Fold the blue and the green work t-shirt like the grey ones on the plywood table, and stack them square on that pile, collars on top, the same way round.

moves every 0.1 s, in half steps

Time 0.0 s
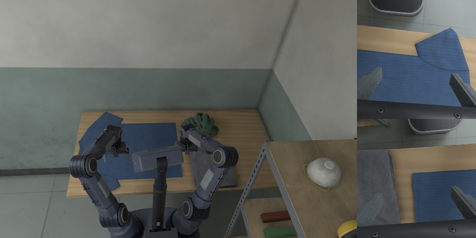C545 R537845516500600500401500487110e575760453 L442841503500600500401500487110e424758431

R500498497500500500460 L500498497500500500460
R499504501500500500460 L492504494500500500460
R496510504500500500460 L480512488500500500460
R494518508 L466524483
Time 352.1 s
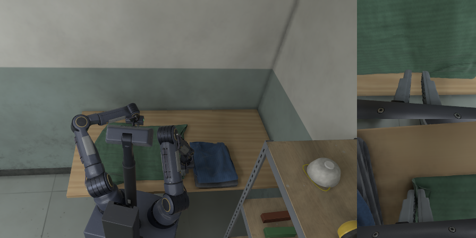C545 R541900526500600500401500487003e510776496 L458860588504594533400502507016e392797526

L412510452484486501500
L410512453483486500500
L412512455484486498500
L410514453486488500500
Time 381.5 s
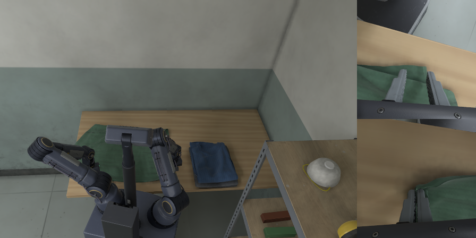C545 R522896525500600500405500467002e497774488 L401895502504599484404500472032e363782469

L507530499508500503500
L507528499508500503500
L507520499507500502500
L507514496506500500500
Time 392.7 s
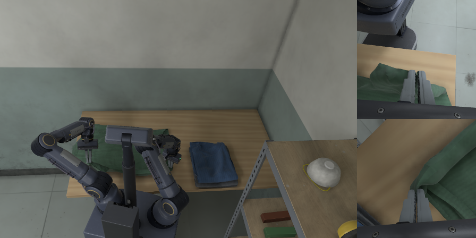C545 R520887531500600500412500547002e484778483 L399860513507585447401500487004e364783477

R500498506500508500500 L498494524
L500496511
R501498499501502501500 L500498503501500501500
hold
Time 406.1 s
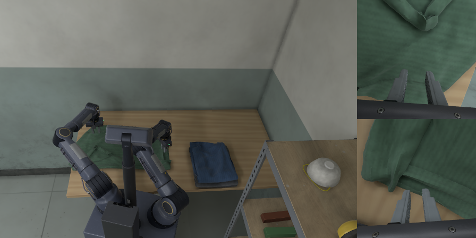C545 R508886563504600503444500583018e475798496 L391886595500600505401500487028e368815518

hold
hold
R493500501499504501540 L503492483497500500480
R486500505499508504540 L503488466
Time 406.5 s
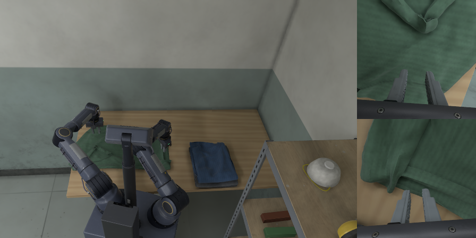C545 R507886564503600502445500584018e475798496 L391885593500600504401500487028e368815517

R479502510499514504540 L505486451494502500500
R472506514499520504540 L508488439494502500500
R470510518499524504540 L509490429494500500500
R470514521499526504528 L510494424
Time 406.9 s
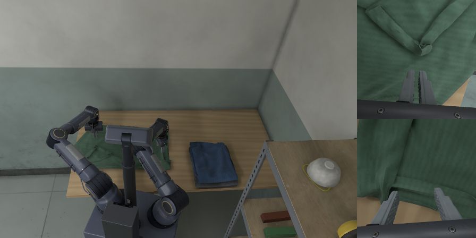C545 R501888568501600500458500591064e475801498 L392884580500600501401500487006e364809510

R471520522500528503500 L511500422497500500500
R474526519500530500500 L511508425
R479528518500528500500 L509514432e479490462
R484528515501524501500 L505516442
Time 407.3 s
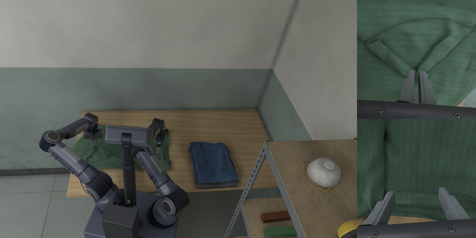C545 R496894572500600500478500598070e474808501 L394886565500600500401500487006e360804500

R490524513501520501500 L505514456
R494518508500516500500e497526508 L505512468
R497510503500508500500 L503506483
hold
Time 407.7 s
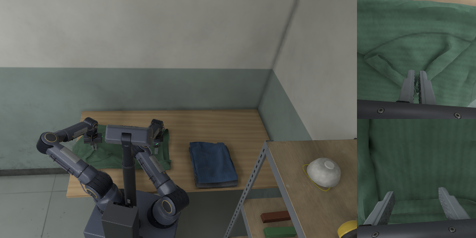C545 R494897574500600500487500599070e474813503 L395888560500600500401500487006e358803496

hold
L503498497
hold
R501502501 L501504499
R501504504 L501512501
R498508507 L503522503
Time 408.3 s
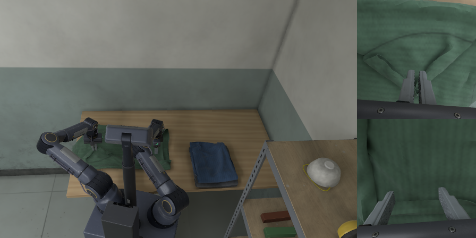C545 R494898575500600500487500599070e474813503 L395890560500600500401500487006e358804497

R497510508 L504526504
R497514511 L504532504
R498514513 L504532504
R498512513 L504532504
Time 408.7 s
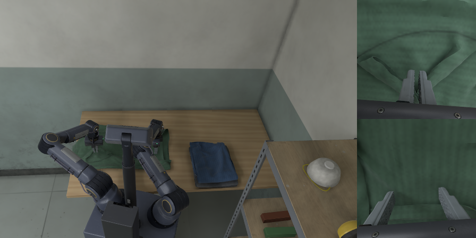C545 R493901577500600500487500599070e476816506 L395897562500600499401500487006e358808500

R498510510 L504528504
R498508507 L503524503
R499506504 L501516501
R500502503
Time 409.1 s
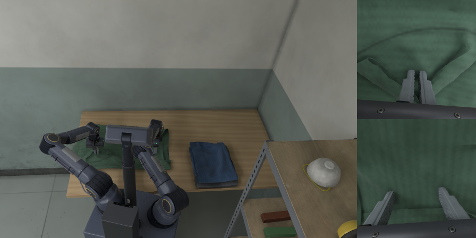C545 R493903580500600500487500599070e477818507 L396902563500600499401500487006e357812502

hold
R501498499 L501498499
hold
L501498499500500500540
R507498499 L500498497500500500540
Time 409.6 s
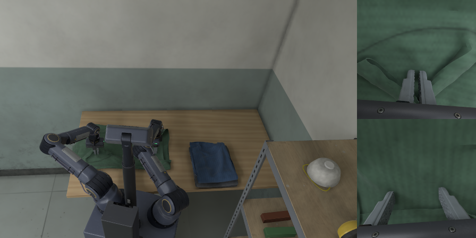C545 R493903580500600500487500599070e477819507 L396903563500600499401500487006e358812502

R514498500 L500498497500500500540
R523498500 L501498499500500500540
R527500502 L501498499500500500540
R533500502 L500498500500500500540
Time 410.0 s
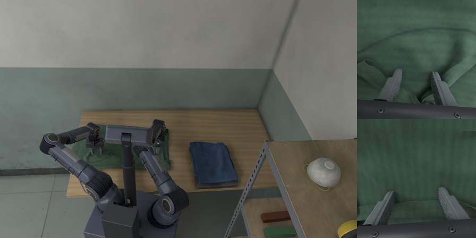C545 R497904581500600500487500599070e479818509 L395903563500600499401500487046e357812502

R533498502 L500498500500500500540
R534498503e514506509 L501498501501500501540
R535500502 L501498501501500501534
R534500503 L500498503
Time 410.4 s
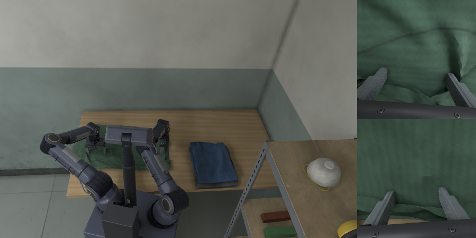C545 R504903582500600500487500599070e482819511 L395903563499600500401499487100e358812503

R534498503 L500496506
R535498502 L500498508
R533498502 L500498511
R534498503 L500498514
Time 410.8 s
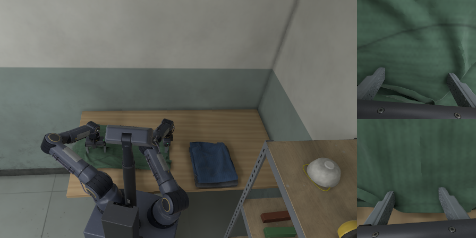C545 R512903583500600500487500599070e486818513 L395903566499600500401499487100e358813504

R534498503 L500496517
R530496505 L497494523
R525494506500498500500 L498492527
R518490510501492499500 L500486528503500500500
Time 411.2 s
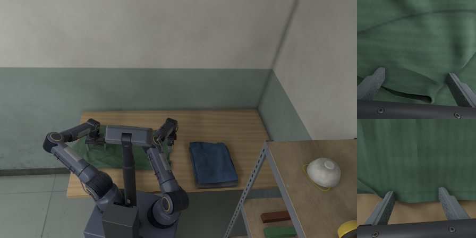C545 R517903584500600500486500599070e491818515 L394902572500600500401500487100e360814507

R513484513501488499500 L500480525506500500500
R507478516501484499500 L498474524506500500500
R505476517501482496500 L498472521506500500500
R503474520501480496500 L500470520507500502500
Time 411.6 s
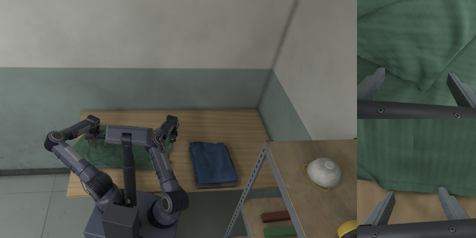C545 R519898588502600501474500596070e493818516 L394896577500600504401500487100e361813508

R500472520503478497500e510506507 L500472517507500502500
R501474516501480499500 L501472516508500500500
R500478514500482497500 L501474513
R501482513500486497500 L501478510504500501500
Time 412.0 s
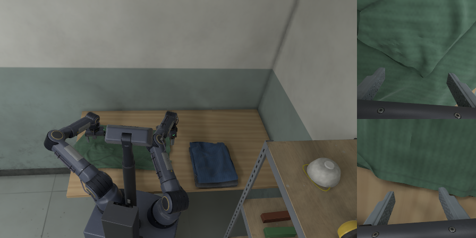C545 R518893592504600502460500592070e496818517 L394891581499600508401500487100e361811507

R501486510501490499500 L501484507504500501500
hold
L501496499
L501498499
hold
R500498497500498500464 L501498499500500500460
